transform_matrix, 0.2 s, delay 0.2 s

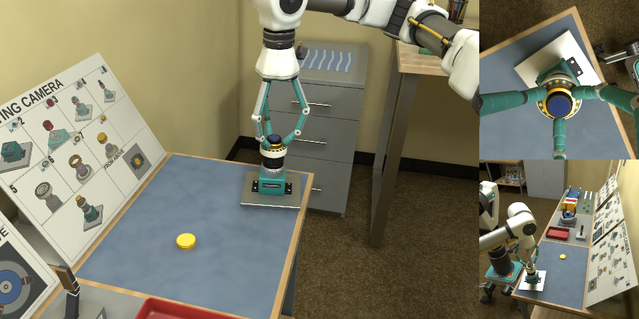R 449 -309 138, 0 1 -100, -55 84 0, 33, tips 0 -23 199, 20 11 199, -20 12 199. Base. Camera 319 485 582, 21 -82 -52, -97 -25 0
matrix: -0.835 -0.550 0.003 0.449 -0.550 0.835 0.006 -0.309 -0.006 0.004 -1.000 0.138; gripper: 0.033; thumb: 0.000 -0.023 0.199; index: 0.020 0.011 0.199; middle: -0.020 0.012 0.199
base: 0.000 0.000 0.000

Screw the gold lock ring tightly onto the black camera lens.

matrix: -0.894 0.448 -0.001 0.448 0.448 0.894 0.004 -0.309 0.003 0.003 -1.000 0.137; gripper: 0.019; thumb: 0.000 -0.010 0.196; index: 0.003 0.001 0.193; middle: -0.004 0.001 0.193
